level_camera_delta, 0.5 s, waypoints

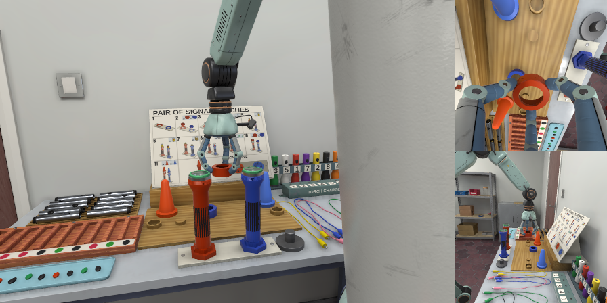R -20 187 728, 0 100 1, -21 1 -98, 52, tips 0 -34 146, 29 17 146, -30 17 146. Base. Camera 351, -1 19 98, 100 3 0

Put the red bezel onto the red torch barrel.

R469437381499432500485t500514495i483490494m518489494 B500500500
